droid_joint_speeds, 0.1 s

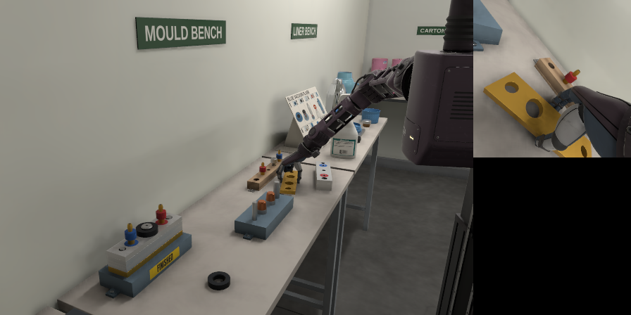R joints 31 81 -80 71 153 -10 -63, 375 -532 14, 0 0 -100, 100 -4 0, 48, tips 13 8 105, 19 69 105, 5 69 105, -8 34 53, -18 33 48. Torso joints 757. Base. Camera 365 852 559, 14 -94 -32, -99 -15 0

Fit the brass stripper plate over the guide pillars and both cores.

[0.66, 0.38, -0.38, 0.51, -1.13, -0.26, 0.89, 0.58, 0.000, 0.000, 0.000, 0.000, 0.000, 0.000, 0.000, 0.000, 0.000, 0.000, 0.000, 0.000, 0.000, 0.000, 0.000, 0.001, 0.000, 0.000, 0.00]
